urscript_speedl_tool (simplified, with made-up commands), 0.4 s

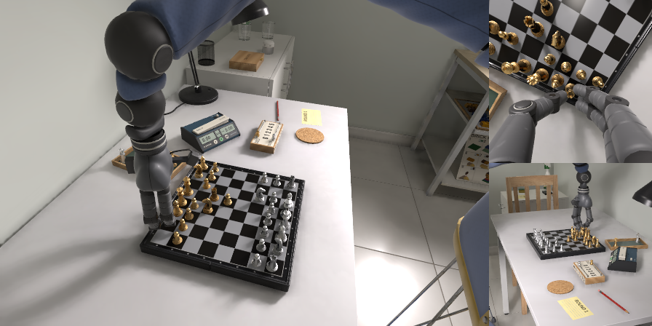R -159 476 422, 0 100 0, 15 0 -99, 11, tips 0 -17 177, 15 14 179, -15 21 178. Camera 532, 2 62 79, 100 -4 0

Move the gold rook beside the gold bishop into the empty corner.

speedl(in_tool([-0.003, 0.008, -0.014, 0.00, 0.00, 0.04]), a=5)
rq_move(243)
set_thumb([0.000, 0.005, -0.003])
set_index([0.000, -0.007, -0.002])
set_middle([0.000, 0.000, 0.000])
